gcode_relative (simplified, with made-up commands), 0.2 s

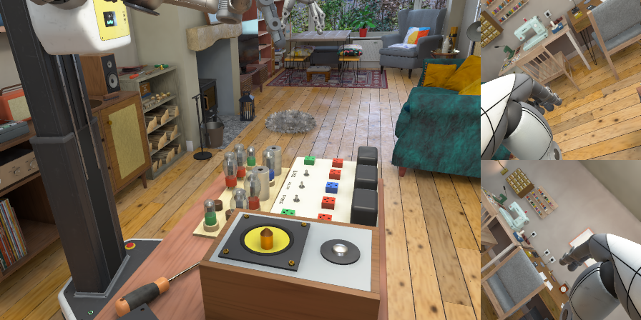R 658 -561 468, 56 -13 -82, 82 25 52, 104, tips 9 -10 133, 26 112 135, 7 113 135, -11 43 71. L 679 90 396, 0 0 -100, -100 0 0, 104, tips 9 10 133, 25 -112 135, 7 -113 135, -11 -113 131. Camera 608 -1113 488, -11 91 -40, 99 9 -5

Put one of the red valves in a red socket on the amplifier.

T1 G91 G1 X33.8 Y-2.4 Z-27.2 A-3.7 B-1.1 C-0.6 S103.7
T2 G91 G1 X0.0 Y0.1 Z0.0
